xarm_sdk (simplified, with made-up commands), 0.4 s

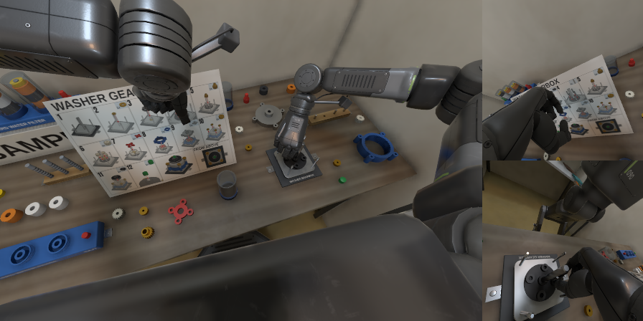R 343 -235 65, 0 -1 -100, -83 55 0, 0, tips 15 38 125, 16 57 125, 6 44 71, -10 40 63, -22 39 57. L 379 58 263, 0 -1 -100, -91 -42 0, 6, tips 17 -32 106, 18 -62 108, 6 -44 75, -10 -40 66, -22 -39 59. Base. Head -12 59. Camera 71 -16 565, 48 -11 -87, -21 -98 0
right.set_servo_cartesian([343.0, -234.5, 65.4, -180.0, -0.3, -123.5])
right.set_gripper_position(0)
right.move_thumb(15.1, 38.2, 124.8)
right.move_index(16.3, 57.4, 125.4)
right.move_middle(6.4, 43.7, 71.0)
right.move_ring(-9.6, 40.4, 63.0)
right.move_little(-21.5, 39.4, 56.8)
left.set_servo_cartesian([379.0, 58.0, 262.9, 179.9, -0.4, -65.1])
left.set_gripper_position(50)
left.move_thumb(17.3, -32.3, 106.5)
left.move_index(18.0, -62.3, 107.7)
left.move_middle(6.3, -43.6, 74.5)
left.move_ring(-10.1, -40.1, 66.2)
left.move_little(-21.7, -38.9, 59.4)
base.move(0.0, 0.0, 0.0)
head.move(-11.9, 58.9)

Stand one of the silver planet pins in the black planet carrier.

right.set_servo_cartesian([337.8, -234.0, 64.2, -180.0, -0.3, -123.4])
right.move_thumb(15.7, 41.7, 123.5)
right.move_index(16.8, 53.6, 124.2)
right.move_middle(6.3, 43.7, 71.4)
right.move_ring(-9.6, 40.5, 63.5)
right.move_little(-21.3, 39.4, 56.7)
left.set_servo_cartesian([379.2, 57.9, 262.8, 179.9, -0.4, -65.1])
left.move_thumb(17.3, -32.1, 106.6)
left.move_index(18.0, -62.4, 107.8)
left.move_middle(6.3, -43.3, 74.1)
left.move_ring(-10.1, -40.2, 66.4)
left.move_little(-20.8, -38.8, 59.3)
base.move(-0.1, 0.0, 0.0)
